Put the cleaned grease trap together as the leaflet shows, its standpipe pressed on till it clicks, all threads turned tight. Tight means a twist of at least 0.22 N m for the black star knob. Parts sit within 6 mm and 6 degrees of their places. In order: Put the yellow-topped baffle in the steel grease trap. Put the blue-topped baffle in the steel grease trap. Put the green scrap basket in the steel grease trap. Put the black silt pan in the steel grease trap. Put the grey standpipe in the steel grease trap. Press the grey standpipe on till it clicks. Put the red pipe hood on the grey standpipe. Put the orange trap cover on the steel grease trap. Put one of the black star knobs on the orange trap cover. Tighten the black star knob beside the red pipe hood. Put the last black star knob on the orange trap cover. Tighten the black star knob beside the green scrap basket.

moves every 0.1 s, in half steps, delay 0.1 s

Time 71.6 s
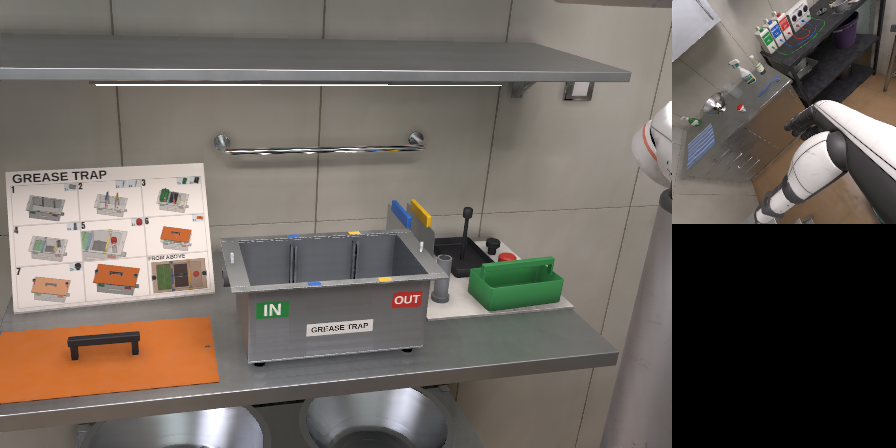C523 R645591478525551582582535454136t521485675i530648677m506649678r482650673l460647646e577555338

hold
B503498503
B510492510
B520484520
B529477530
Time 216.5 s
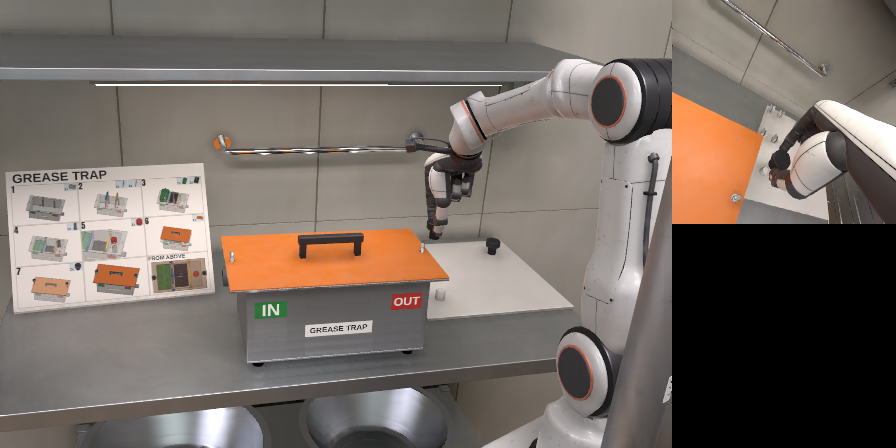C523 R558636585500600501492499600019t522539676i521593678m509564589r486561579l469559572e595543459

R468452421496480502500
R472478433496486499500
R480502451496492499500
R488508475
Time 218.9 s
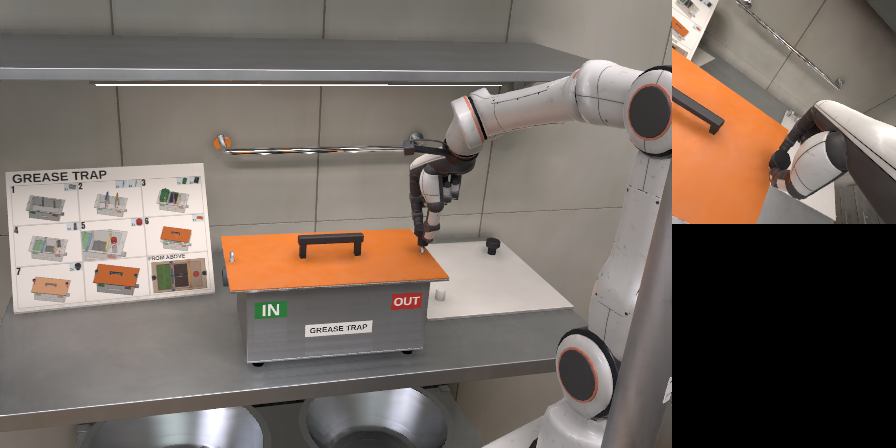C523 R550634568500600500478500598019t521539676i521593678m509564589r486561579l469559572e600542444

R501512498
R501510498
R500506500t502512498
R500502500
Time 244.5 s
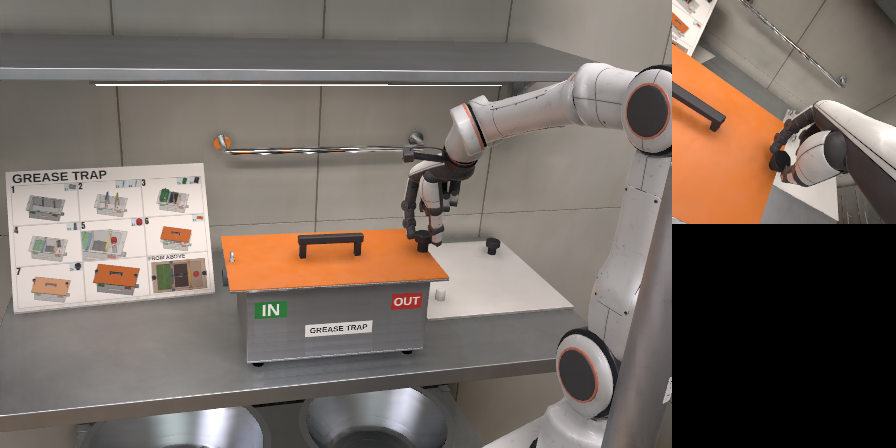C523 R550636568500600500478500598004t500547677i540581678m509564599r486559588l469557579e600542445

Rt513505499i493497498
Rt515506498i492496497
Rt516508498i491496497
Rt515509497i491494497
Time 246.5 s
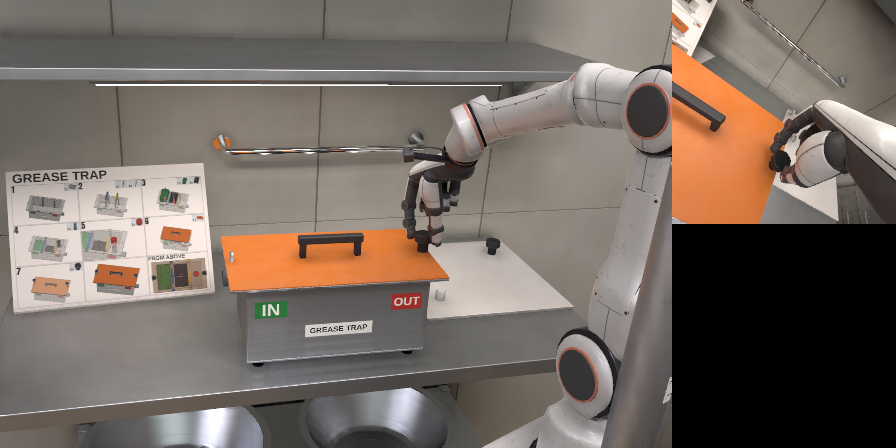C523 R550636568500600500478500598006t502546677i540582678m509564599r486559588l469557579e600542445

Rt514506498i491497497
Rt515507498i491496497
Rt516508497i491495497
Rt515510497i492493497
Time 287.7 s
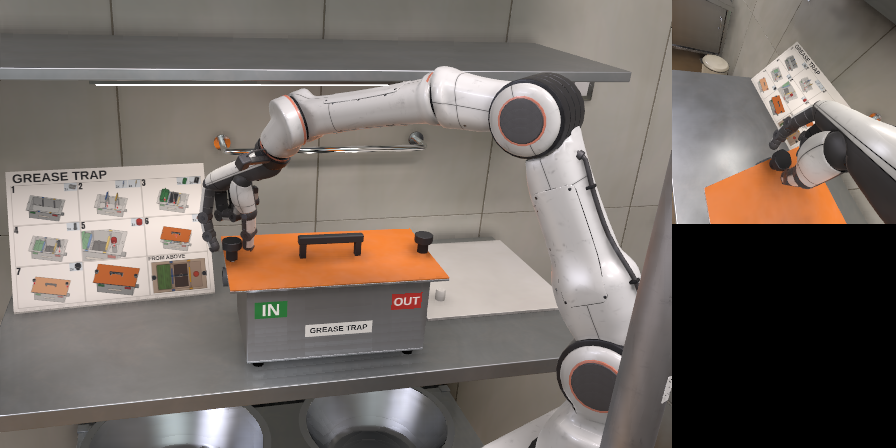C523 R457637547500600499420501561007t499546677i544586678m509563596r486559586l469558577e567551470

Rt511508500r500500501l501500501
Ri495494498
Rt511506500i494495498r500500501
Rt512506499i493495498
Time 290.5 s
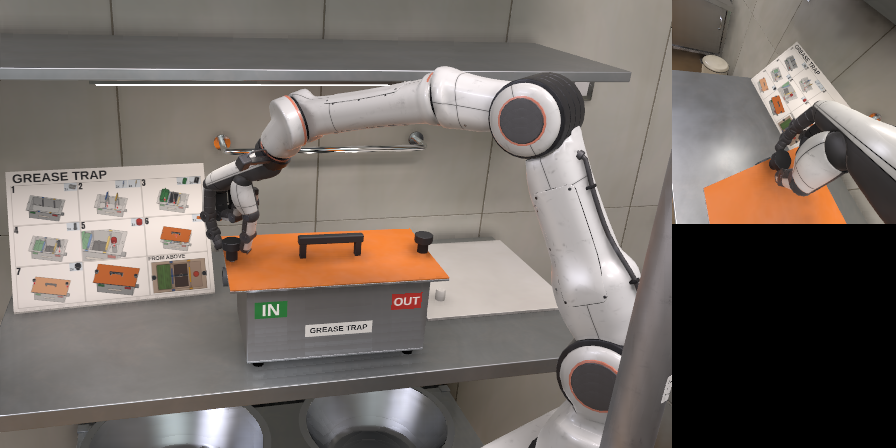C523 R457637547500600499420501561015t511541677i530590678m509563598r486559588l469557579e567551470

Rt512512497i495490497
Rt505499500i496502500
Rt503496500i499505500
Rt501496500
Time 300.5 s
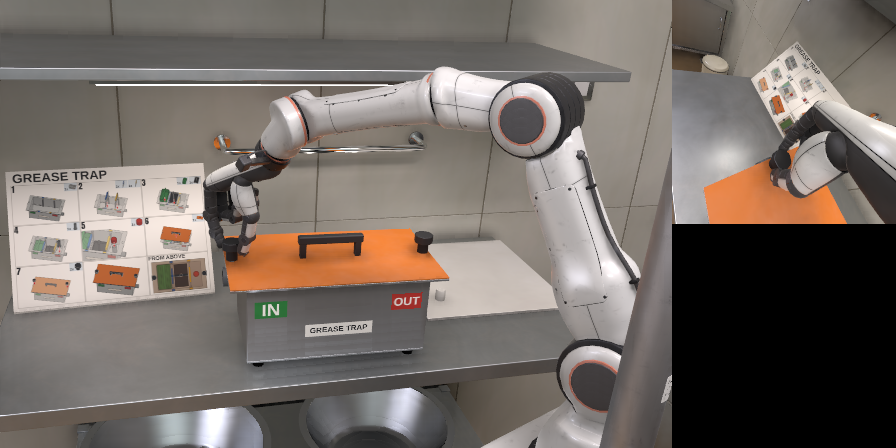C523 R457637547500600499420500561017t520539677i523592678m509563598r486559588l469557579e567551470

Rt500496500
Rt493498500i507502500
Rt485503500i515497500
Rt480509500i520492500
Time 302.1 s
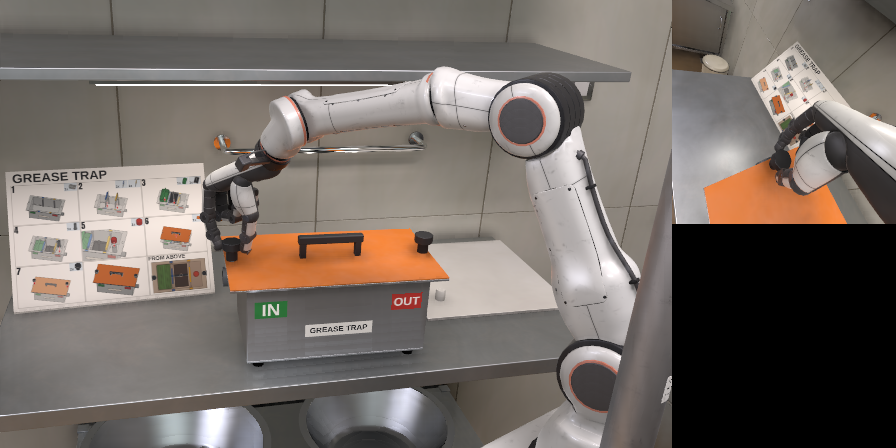C523 R457637547500600499420501560015t512541677i529590678m509563598r486559588l469557579e567551470

Rt513511497i494491497
Rt506500500i495501500
Rt504498500i498504500
Rt501496500i499505500
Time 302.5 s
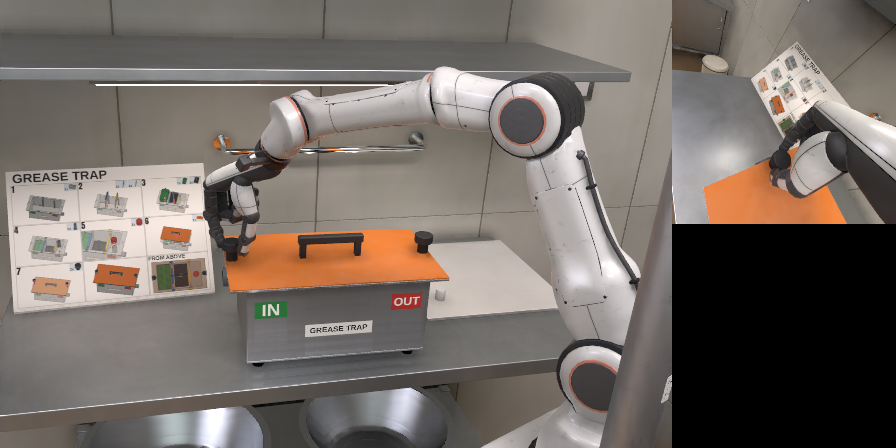C523 R457637547500600499420500561018t520538677i522593678m509563598r486559588l469557579e567551470

Rt497497500i504503500
Rt488500500i512499500
Rt481506500i518494500
Rt480511500i518490500
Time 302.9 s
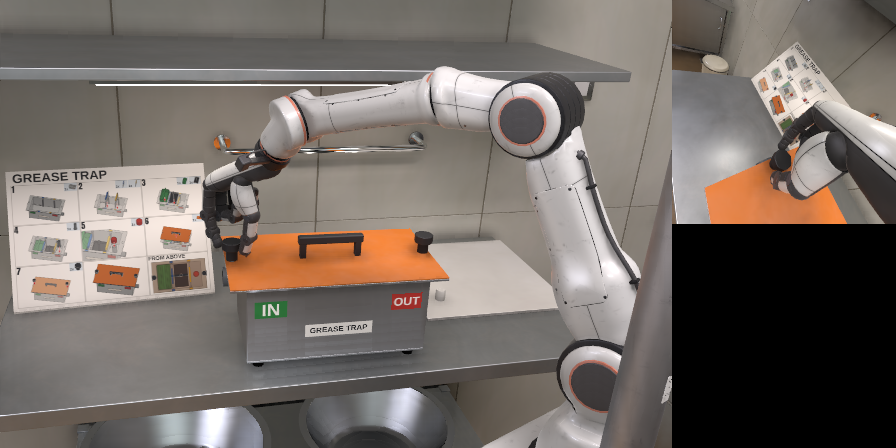C523 R457637547500600499420501561021t510537677i534595678m509563598r486559588l469557579e567551470

Rt489511499i511490499
Rt499511499i501490499
Rt508512499i495489498
Rt509511499i493489497
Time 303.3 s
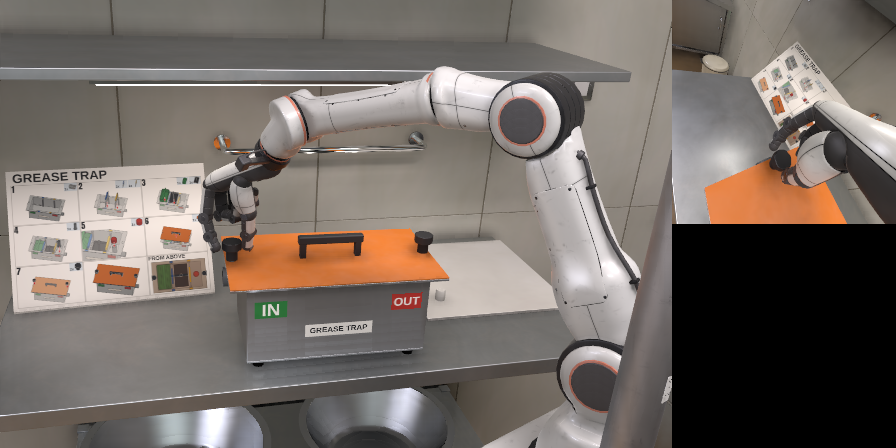C523 R457637547500600499420501561003t500548676i542583678m509563598r486559588l469557579e567551470

Rt511507500i495493498
Rt511506500i494494498
Rt512505499i493495498
Rt513506498i492496497
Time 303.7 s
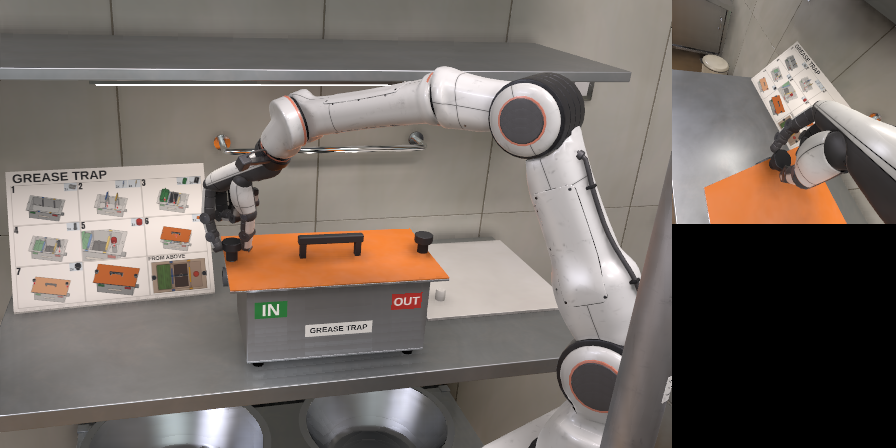C523 R457637547500600499420501561006t503546677i539584678m509563598r486559588l469557579e567551470

Rt515507498i491495497
Rt516508498i491494497
Rt515509497i491493497
Rt513511497i493491497
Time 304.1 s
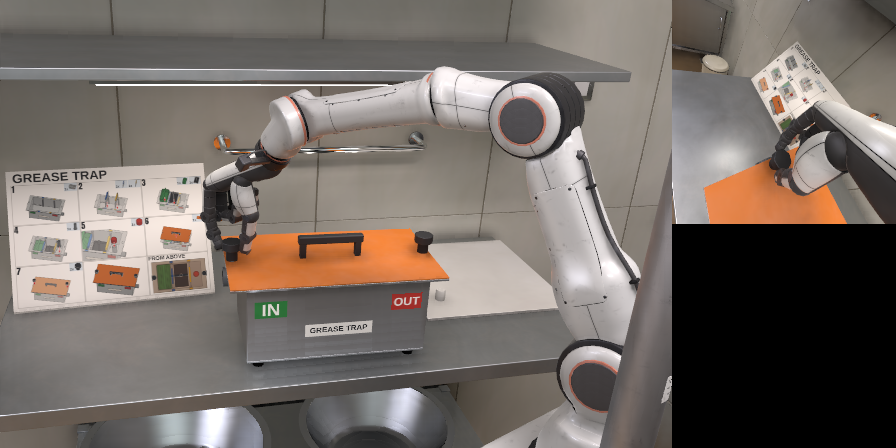C523 R457637547500600499420501561015t513541677i529591678m509563598r486559588l469557579e567551470

Rt511512497i495490497
Rt504499500i497502500
Rt502496499i499505500
Rt499496499i502504500
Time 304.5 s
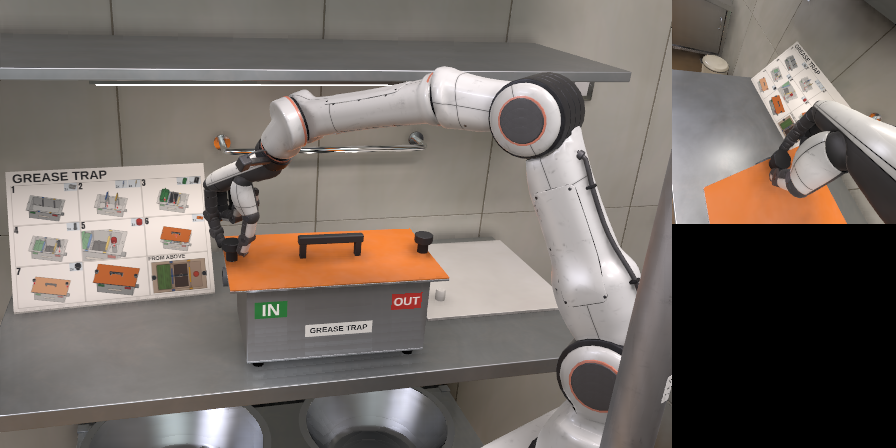C523 R457637547500600499420501561019t521538677i522594678m509563598r486559588l469557579e567551470

Rt492498500i509501500
Rt483504500i516496500
Rt480509500i519491500
Rt485511500i514490500
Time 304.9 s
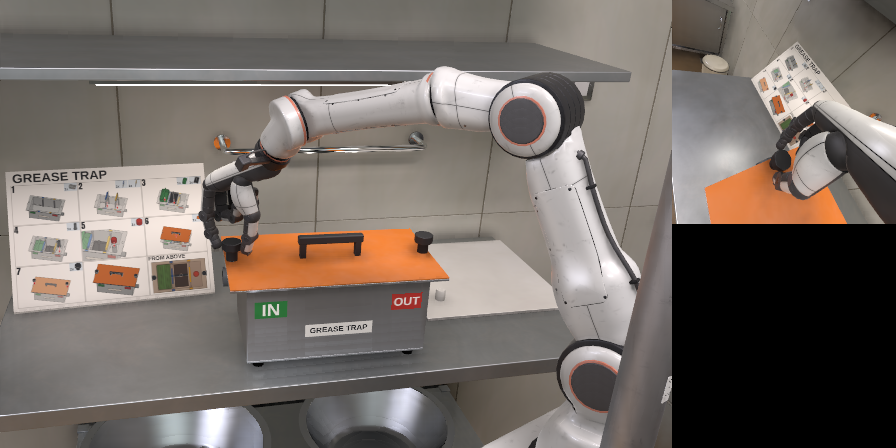C523 R457637547500600499420501561020t509538677i535594678m509563598r486559588l469557579e567551470

Rt496511500i505490499
Rt505512500i497489498
Rt509512499i493489497
Rt510508500
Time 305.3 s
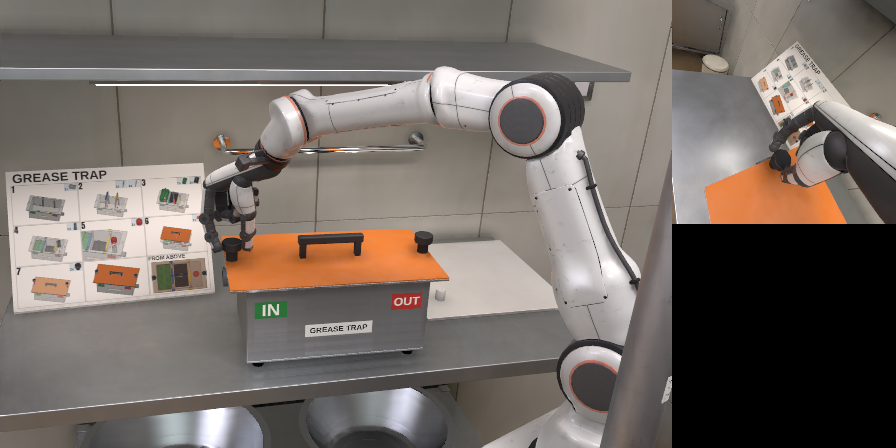C523 R457637547500600499420501561003t500548677i542582677m509563598r486559588l469557579e567551470

Rt510507499i494494498
Rt512506499i494495498
Rt513506499i493496498
Rt514506498i491496497
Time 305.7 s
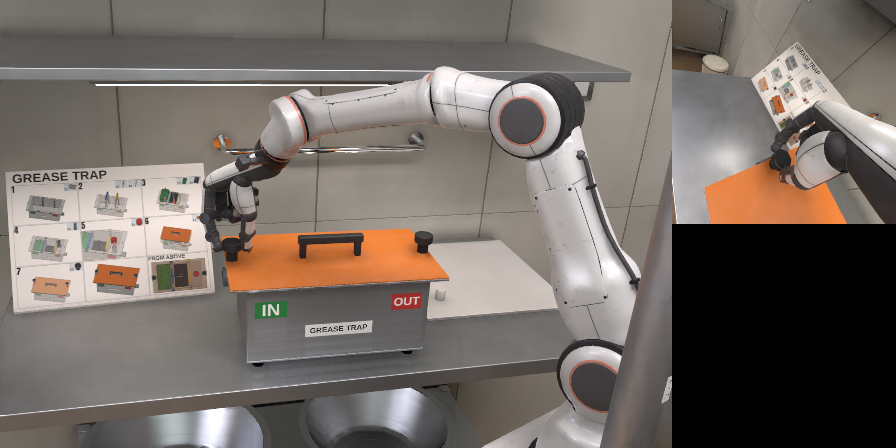C523 R457637547500600499420501561007t504545677i539585678m509563598r486559588l469557579e567551470

Rt515507497i491495497
Rt515509497i491493497
Rt514510497i492492497
Rt512512497i494491497
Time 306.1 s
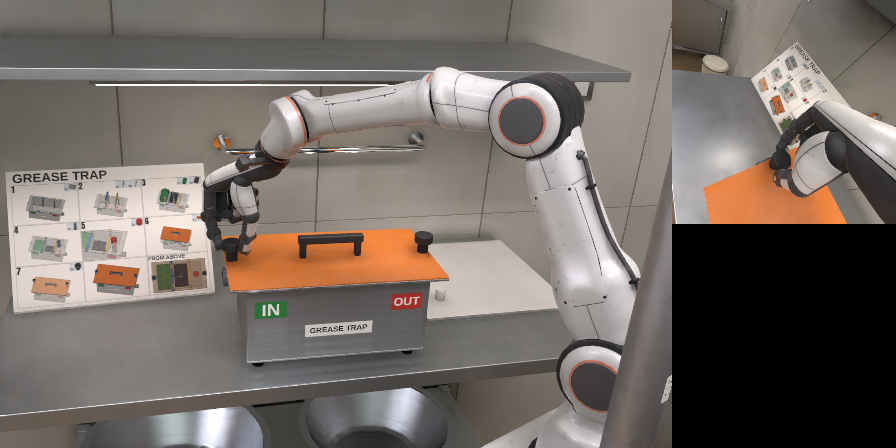C523 R457637547500600499420501561016t515540677i528591678m509563598r486559588l469557579e567551470

Rt505500499i495502500
Rt502497499i498504500
Rt501496499i500505500
Rt495497500i505503500
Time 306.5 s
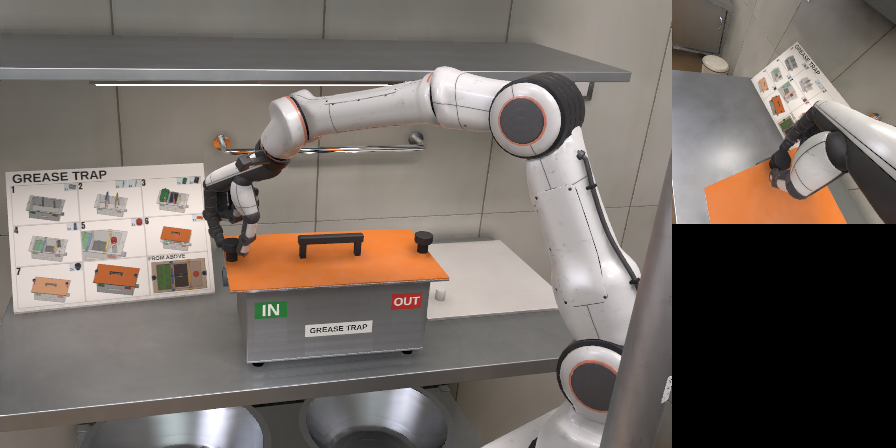C523 R457637547500600499420501561020t521537676i522595678m509563598r486559588l469557579e567551470

Rt486501500i513498500
Rt480507500i519493500
Rt482511500i518489500
Rt491511500i509490499
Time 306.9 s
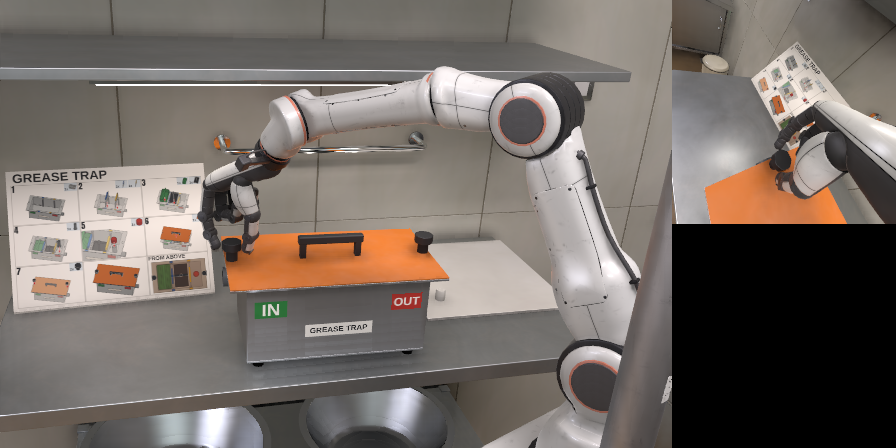C523 R457637547500600499420501561017t504539676i539593678m509563598r486559588l469557579e567551470

Rt501512500i499489499
Rt508512500i493489498
Rt511508500
Ri495494498
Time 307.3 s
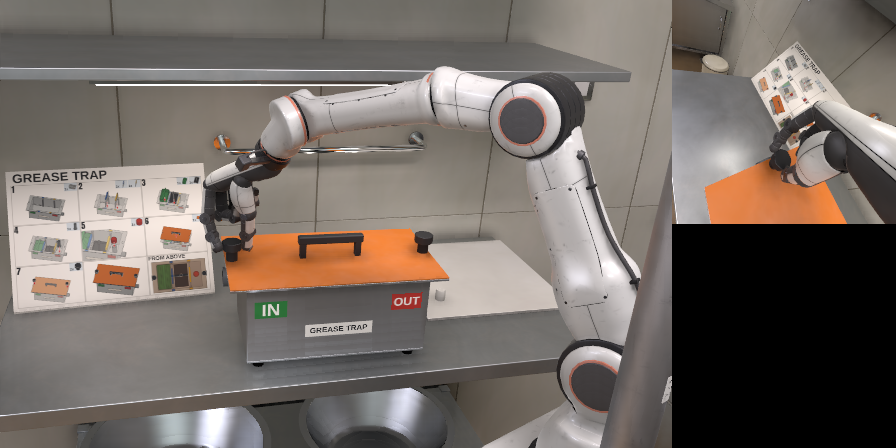C523 R457637547500600499420501561003t500549677i541582678m509563598r486559588l469557579e567551470

Rt511506500i495495498
Rt512506499i493495498
Rt514506498i492495497
Rt515506498i491495497
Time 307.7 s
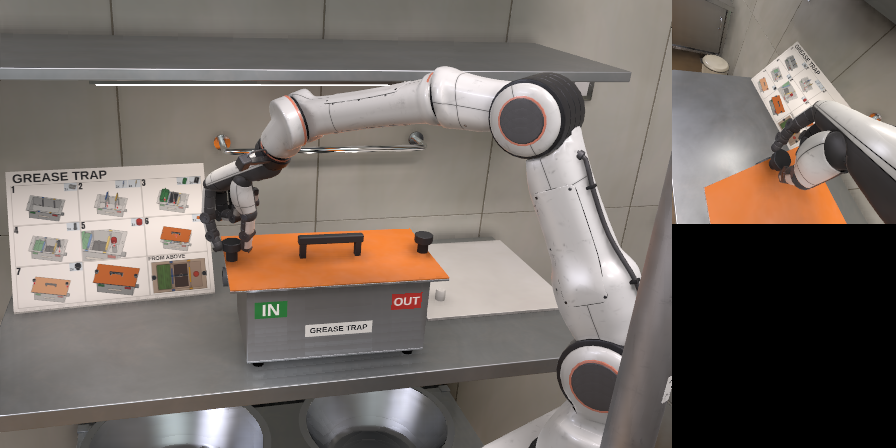C523 R457637547500600499420501561010t506544677i536587679m509563598r486559588l469557579e567551470

Rt515508497i490494497
Rt514510497i491493497
Rt513511497i493491497
Rt507500500i495501500
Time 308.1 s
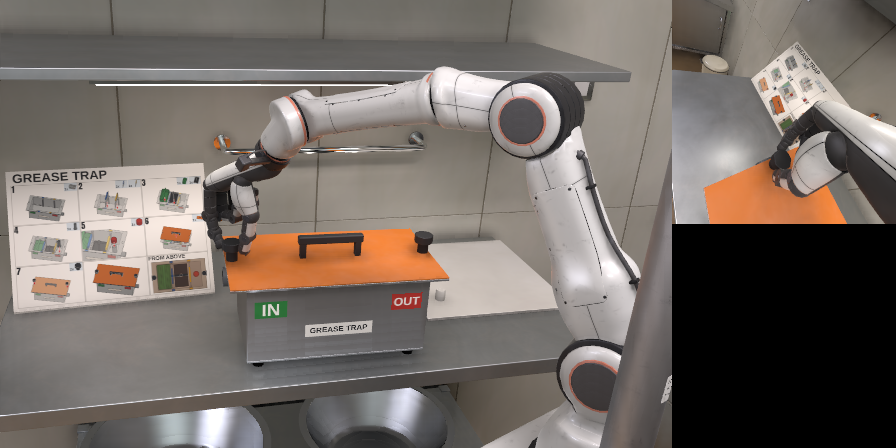C523 R457637547500600499420501561017t516540677i525592678m509563598r486559588l469557579e567551470

Rt504498500i498503500
Rt502496500i499505500
Rt498497500i503503500
Rt490499500i510500500
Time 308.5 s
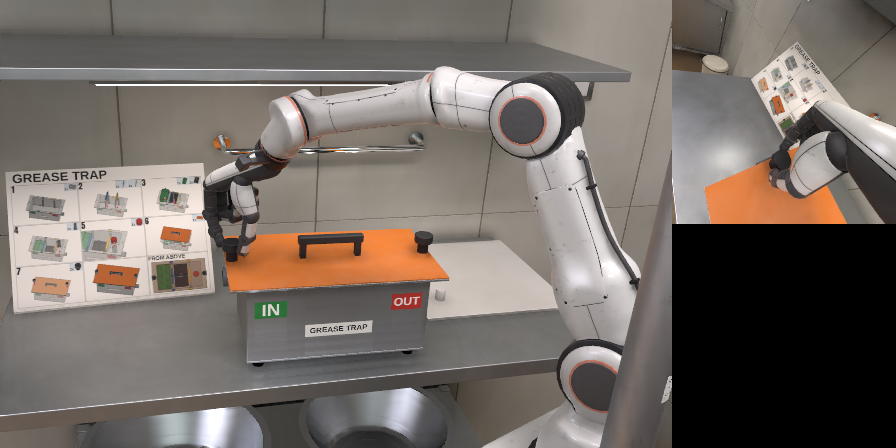C523 R457637547500600499420501561022t521537677i522596678m509563598r486559588l469557579e567551470

Rt482505500i517495500
Rt480510500i519491500
Rt487511499i513490499
Rt497511499i503490499
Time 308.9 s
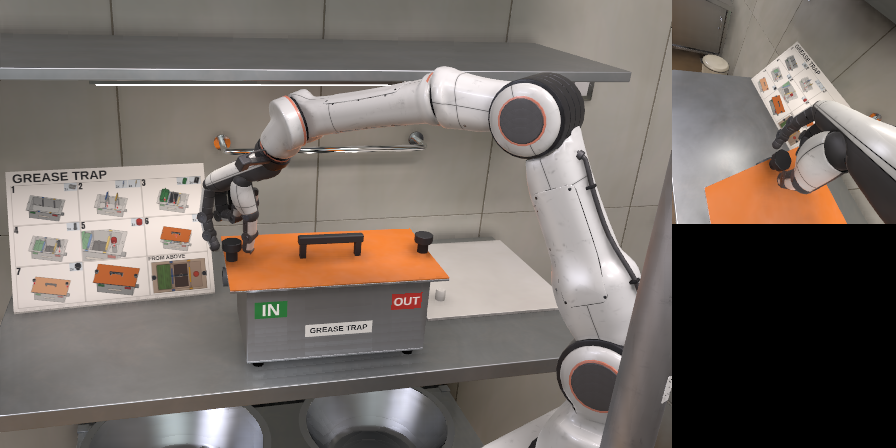C523 R457637547500600499420501561011t499544677i544589678m509563598r486559588l469557579e567551470

Rt506512499i495489498
Rt509512499i492488497
R503498499t510507500i495493498
Rt511506500i495494498
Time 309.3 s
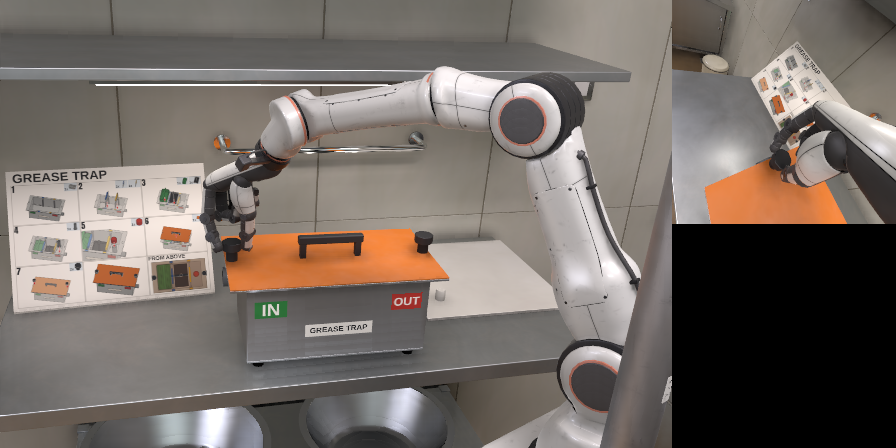C523 R457637547500600499420501561003t500549676i541583678m509563598r486559588l469557579e567551470

Rt512505499i494495498
Rt513506498i492496497
Rt514506498i491495497
Rt515507498i491494497
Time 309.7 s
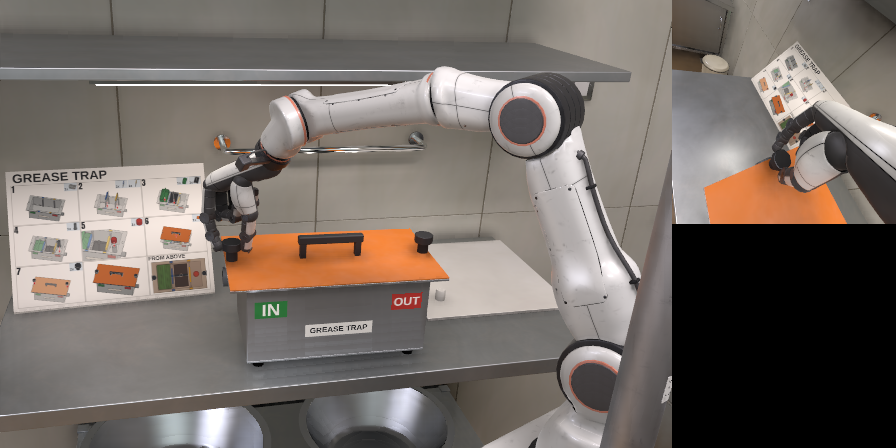C523 R457637547500600499420501561010t506544677i536587678m509563598r486559588l469557579e567551470

Rt515509497i491493497
Rt514510497i492491497
Rt511511497i494490497
Rt505499500i497502500
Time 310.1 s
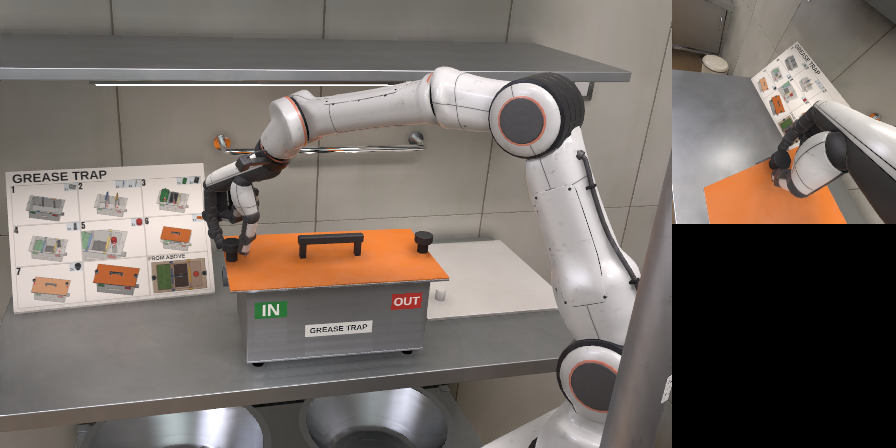C523 R457637547500600499420500561017t518539677i524592678m509563598r486559588l469557579e567551470

Rt502496500i499505500
Rt500496500i501505500
Rt494498500i507502500
Rt485503500i515497500
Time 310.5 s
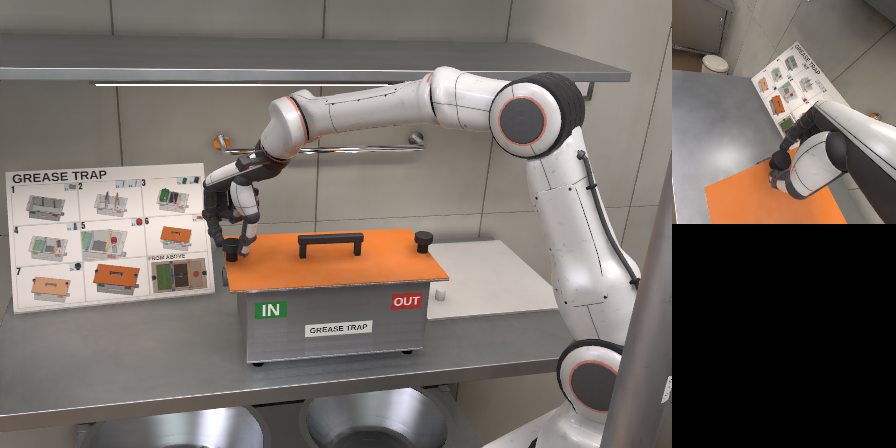C523 R457637547500600499420501561023t521536677i522597678m509563598r486559588l469557579e567551470

Rt480508500i519492500
Rt483511500i516490500
Rt493511499i507490499
Rt503512499i498489498
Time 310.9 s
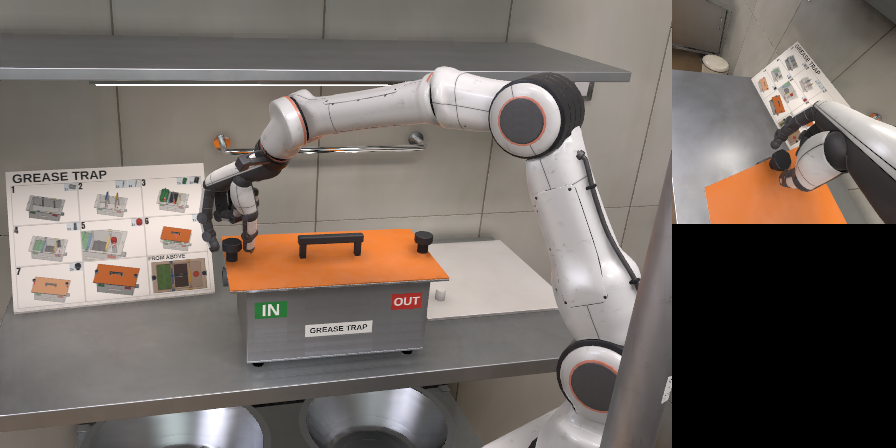C523 R457637547500600499420501561008t499546677i545587678m509563598r486559588l469557579e567551470

Rt509512499i493488498
Rt511508500
Rt510506500i494494498
Rt511506499i494495497
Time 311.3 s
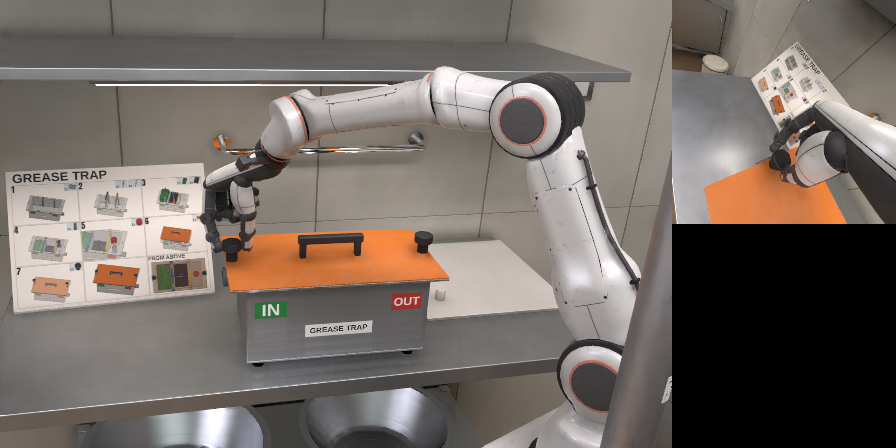C523 R457637547500600499420501561004t501548677i541583678m509563598r486559588l469557579e567551470

Rt513506499i493495497
Rt514506498i492495497
Rt515507498i491495498
Rt515508497i490494497
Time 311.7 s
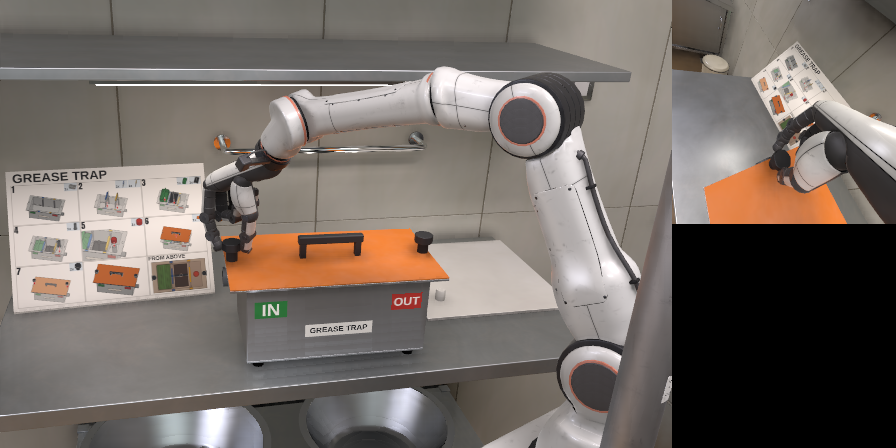C523 R457637547500600499420501561012t508543677i535588678m509563598r486559588l469557579e567551470

Rt514510497i491492497
Rt512511497i493491497
Rt506500500i496501500
Rt503497499i498503500
